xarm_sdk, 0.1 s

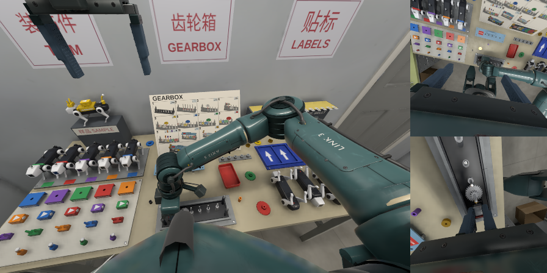R 295 70 45, -14 11 -98, -99 0 14, 19. L 400 119 462, 0 0 -100, 0 -100 0, 110. Base. Head -8 42. Camera 112 -12 535, 74 -10 -67, -14 -99 0
right.set_servo_cartesian([294.9, 70.4, 44.8, 172.0, 6.0, -90.6])
right.set_gripper_position(146)
left.set_servo_cartesian([399.5, 119.3, 462.0, 180.0, 0.0, 0.1])
left.set_gripper_position(850)
base.move(0.0, 0.0, 0.0)
head.move(-8.0, 41.9)

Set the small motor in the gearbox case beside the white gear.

right.set_servo_cartesian([297.5, 68.1, 44.8, 172.4, 5.4, -90.6])
right.set_gripper_position(3)
left.set_servo_cartesian([399.6, 119.3, 462.2, 180.0, 0.0, 0.1])
head.move(-8.0, 41.8)
